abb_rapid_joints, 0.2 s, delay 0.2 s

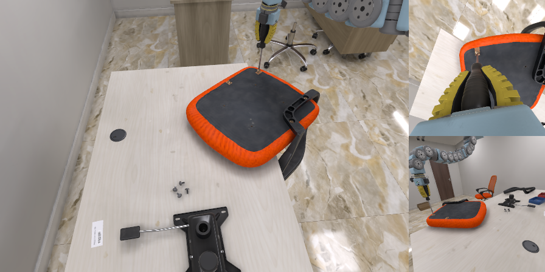R joints 16 23 -7 7 -6 -32 -120, 797 -65 250, 0 0 -100, -89 -46 0, 18. Torso joints 427. Base. Camera -20 592 854, 57 -25 -78, -43 -90 -2
MoveAbsJ [15.7,22.5,-7.2,7.3,-5.7,-32.4,-120.4], vmax, fine, tool0;
g_MoveTo 18.1;
Set_torso [427.2];
Set_base [0.0,0.0,0.0];

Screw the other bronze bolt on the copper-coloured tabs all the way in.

MoveAbsJ [15.6,23.0,-7.1,6.4,-5.1,-31.7,-120.2], vmax, fine, tool0;
g_MoveTo 3.7;
Set_base [0.0,-0.1,0.0];
